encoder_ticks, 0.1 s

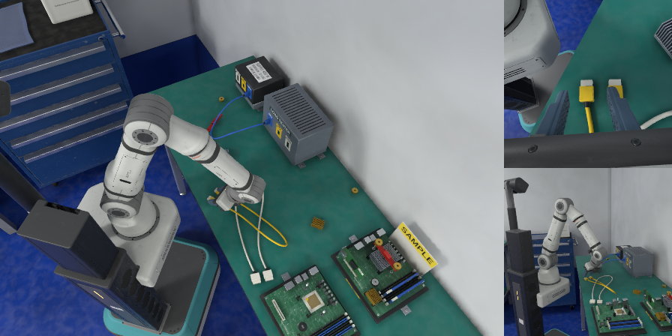R joints 78 18 128 18 69 17, 184 -257 48, 17 59 -79, 96 -29 -1, 44. Torso joints 424. Base. Camera -368 -507 1142, 53 12 -84, 25 -97 2
2931,2258,3505,2258,2833,2241,44,424,0,0,2048

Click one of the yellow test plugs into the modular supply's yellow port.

2933,2252,3536,2275,2793,2249,30,424,0,0,2048
